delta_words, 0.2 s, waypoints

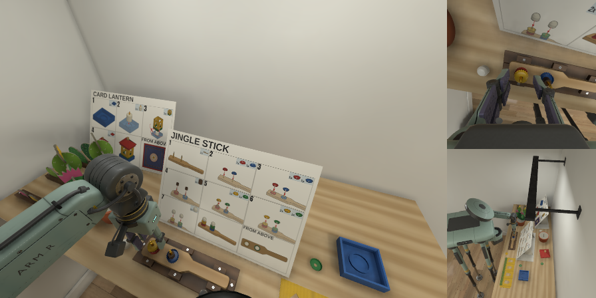R -191 478 214, 0 100 0, 99 0 -16, 45. Base. Camera 545, 0 62 78, 100 0 0

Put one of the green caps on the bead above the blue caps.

R right 71 up 99 away 29 tipaway 0 open 1 B500500500
